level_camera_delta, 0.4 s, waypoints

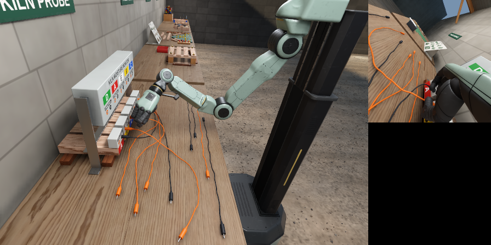R -169 520 781, -38 91 -17, -21 -26 -94, 9, tips 22 36 129, 23 77 131, 8 52 89, -13 48 80. Base. Camera 622, 3 53 85, 100 -6 0

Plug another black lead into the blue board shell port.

R588504503482538474499t500500500i500501500m500500500r500500499 B500500500
